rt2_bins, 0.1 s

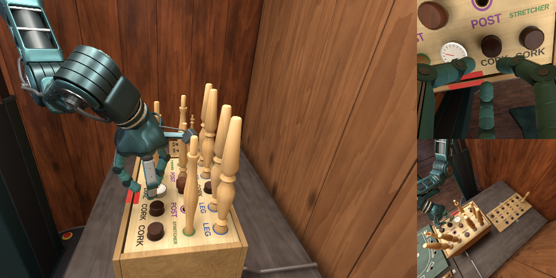R 434 -353 263, 6 -1 -100, -65 -76 -4, 30, tips 0 -25 152, 20 11 152, -20 12 152. Base. Camera 486 -723 557, 16 88 -44, 99 -14 8

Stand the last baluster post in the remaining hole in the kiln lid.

0 116 138 134 129 120 114 207 128 128 128 128 128 128 128 128 128 128 128 128
